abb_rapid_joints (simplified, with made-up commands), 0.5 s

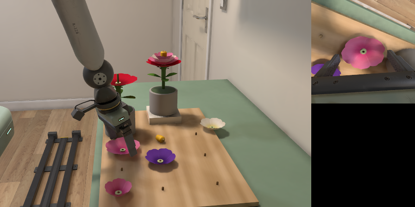R joints 2 31 11 132 -1 3 -20, 457 76 822, 23 12 -97, -46 89 0, 110. Torso joints 513. Base. Camera 455 -760 1275, 11 92 -37, 99 -12 0
MoveAbsJ [1.7,31.2,10.5,132.2,-1.0,3.0,-19.8], v10, fine, tool0;
g_MoveTo 109.5;
Set_torso [513.2];
Set_base [0.0,0.0,0.0];

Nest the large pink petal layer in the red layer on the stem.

MoveAbsJ [1.3,32.0,10.1,132.2,-0.9,2.1,-19.6], v20, fine, tool0;
Set_base [0.0,0.1,0.0];
